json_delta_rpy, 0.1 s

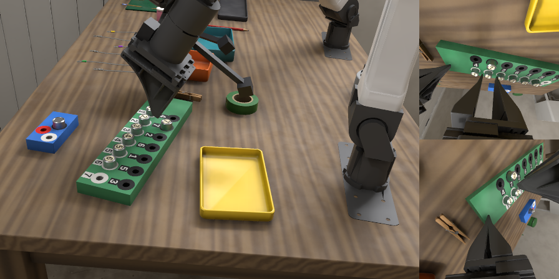R 415 173 30, 22 59 -78, 30 72 63, 0. L 399 272 56, 50 -4 -87, 10 100 0, 26. Camera 245 871 407, 10 -83 -55, -98 -17 8

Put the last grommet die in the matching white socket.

{"left": {"position": {"x": -3.9, "y": 0.4, "z": -1.8}}}
